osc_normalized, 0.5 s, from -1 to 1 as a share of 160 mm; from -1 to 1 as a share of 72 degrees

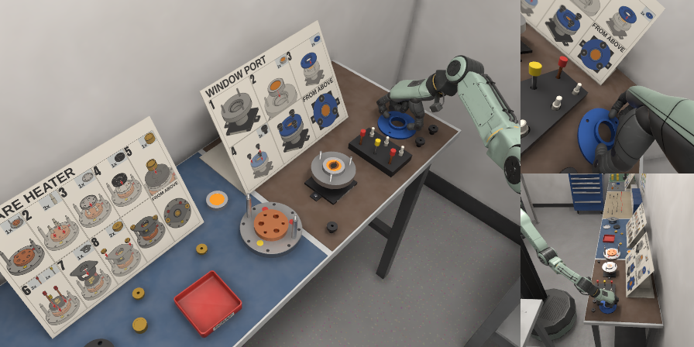R 774 -207 897, 0 0 -100, 95 31 0, 37, tips 21 17 135, 21 94 137, 8 53 78, -13 50 70. Camera 90 686 1899, 55 -34 -76, -53 -85 0

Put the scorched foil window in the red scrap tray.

[-0.014, 0.057, 0.448, -0.001, -0.003, 0.054, 0.34, 0.003, 0.002, -0.002, 0.000, 0.000, 0.000, 0.000, -0.007, 0.045, 0.000, -0.004, 0.035]
